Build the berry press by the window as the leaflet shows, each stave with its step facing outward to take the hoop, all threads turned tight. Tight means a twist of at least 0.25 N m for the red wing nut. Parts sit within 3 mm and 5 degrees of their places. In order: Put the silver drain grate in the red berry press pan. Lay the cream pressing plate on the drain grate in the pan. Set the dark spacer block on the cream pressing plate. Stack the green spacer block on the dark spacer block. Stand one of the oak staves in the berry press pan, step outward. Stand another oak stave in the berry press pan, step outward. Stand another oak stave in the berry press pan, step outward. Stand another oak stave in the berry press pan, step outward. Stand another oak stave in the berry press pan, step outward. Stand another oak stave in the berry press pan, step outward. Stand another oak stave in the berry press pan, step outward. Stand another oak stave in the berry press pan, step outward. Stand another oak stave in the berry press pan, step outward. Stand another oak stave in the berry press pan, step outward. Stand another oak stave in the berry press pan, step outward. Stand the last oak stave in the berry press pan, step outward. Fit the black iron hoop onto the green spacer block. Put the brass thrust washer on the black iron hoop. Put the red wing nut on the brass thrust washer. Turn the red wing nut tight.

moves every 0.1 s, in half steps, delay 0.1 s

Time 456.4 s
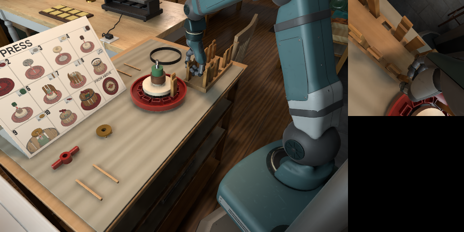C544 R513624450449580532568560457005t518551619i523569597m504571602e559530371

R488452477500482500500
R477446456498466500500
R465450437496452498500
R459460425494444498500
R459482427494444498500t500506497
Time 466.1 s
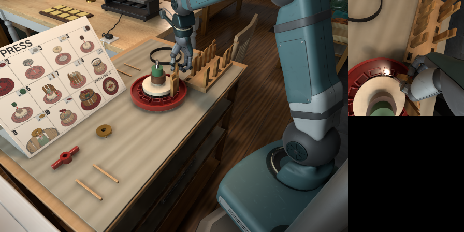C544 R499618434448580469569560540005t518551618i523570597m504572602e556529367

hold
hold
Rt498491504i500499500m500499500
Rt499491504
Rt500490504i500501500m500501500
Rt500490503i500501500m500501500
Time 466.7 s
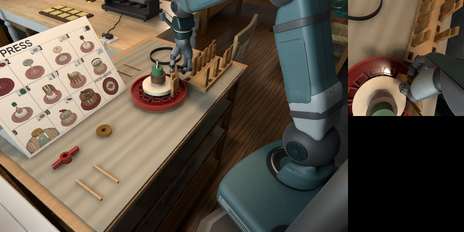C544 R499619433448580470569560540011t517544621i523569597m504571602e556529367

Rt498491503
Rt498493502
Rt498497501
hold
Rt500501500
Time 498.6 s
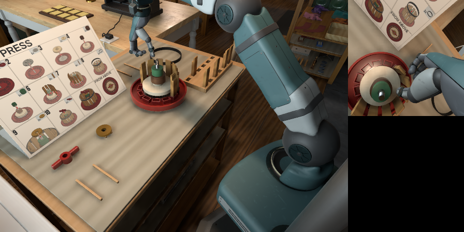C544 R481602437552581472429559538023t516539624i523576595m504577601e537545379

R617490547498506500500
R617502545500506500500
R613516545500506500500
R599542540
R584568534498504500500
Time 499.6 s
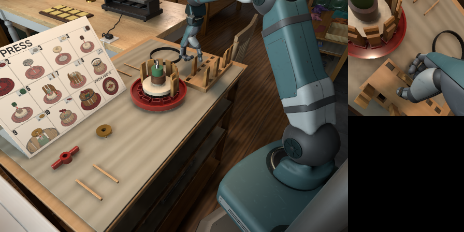C544 R525621454551580468433561542023t516539624i523576595m504577601e556539385

R500508498
hold
hold
Rt501507498
Rt502509497
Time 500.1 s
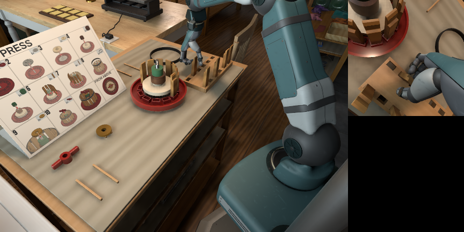C544 R525623454551580468432560542022t516539624i523576595m504577601e556539385

Rt502509496
Rt502509496
Rt502509496
Rt502509495
Rt502509495
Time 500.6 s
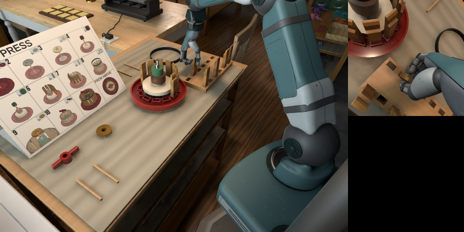C544 R525623454551580468432560542008t518553618i523576595m504577601e556539385

Rt501508495
Rt501508495
Rt501508495
Rm500499500
hold
R500496500
R500480500
R496458496
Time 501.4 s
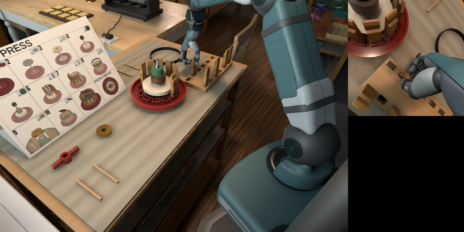C544 R525622454551580468432560542005t519557616i523576595m504578601e557539384

R479434480502498502500
R463416463504496502500
R450406450506494502500
R446404446506494502500
R446406444504494502500
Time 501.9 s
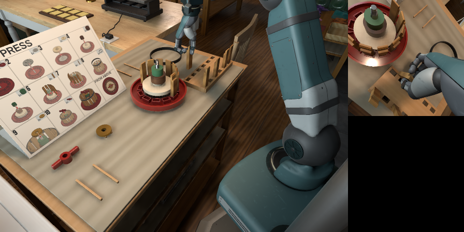C544 R517603446551582472430558542005t519557616i523577595m504578601e557532374

R444408444504494502500
R436412443502490502500
R428422444500484500500
R411448451494472496500
R397480458491460491500
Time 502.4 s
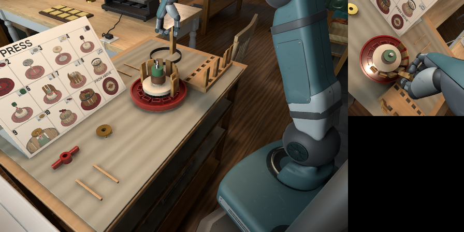C544 R500580432552583480425555535005t519557616i523577595m504578601e551531368

R392526474485452487500
R401564487485450485500
R422592496491458491500
R446606500498470500500
R470608502506484506500
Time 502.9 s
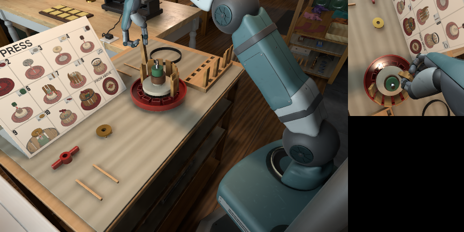C544 R477590427564576494423564500005t519557616i523577595m504578601e533546376

R482604503507492511500
R492578503507496509500
R500552502
R502524500
R500508500
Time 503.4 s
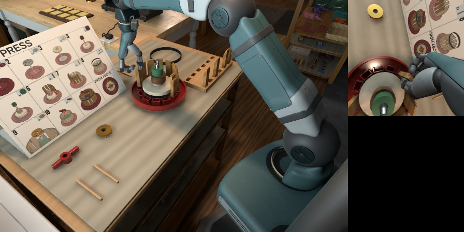C544 R473613428560580503420560496005t519557616i523577595m504578601e532546374

hold
hold
R502504500500498500500
R502510500500496500500
R502514502
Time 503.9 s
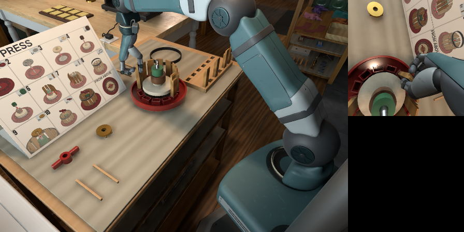C544 R473614428560580503420560496005t519557616i523577595m504578601e532546374

R502516500
R502516500
R500516500
hold
R500504500
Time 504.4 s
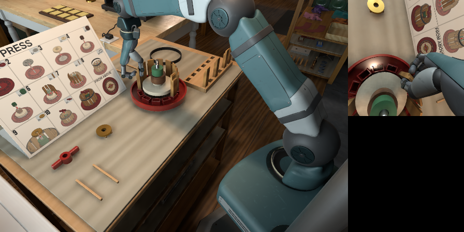C544 R473618428560580504420560495005t519557616i523577595m504578600e532546375

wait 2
Rt499491505m500499500
Rm500499500
Rt499491504m500501500
Rt498491504i500501500m500501500
Rt498491503
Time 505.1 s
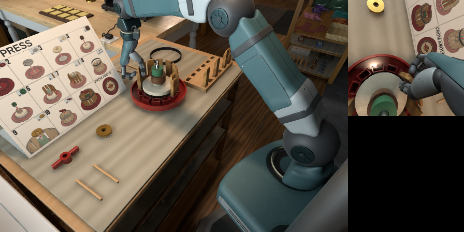C544 R473619428560580504420560495012t518549620i523576595m504577600e532546375

Rt498491503
hold
Rt499497501
hold
Rt499500500
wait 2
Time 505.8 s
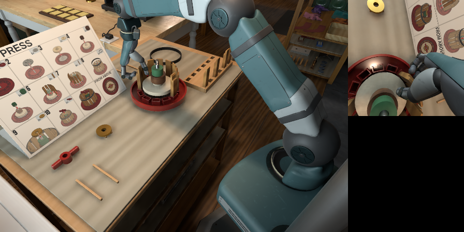C544 R473619428560580504420560495024t516539624i523577595m504578601e532546375

R498484500
R494462500
R496434500
R506416504500502500500
R543424521500508500500
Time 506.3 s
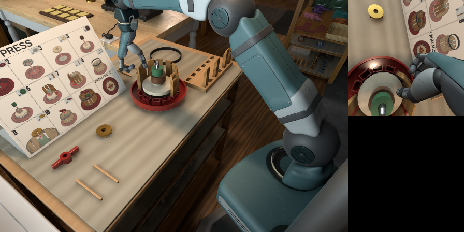C544 R472609428560580504420560495024t515539624i523577595m504578601e532546374

R581448540500516500500
R604474552500520500500
R610490556500522500500
R612498557498524500500
R610500556498522500500
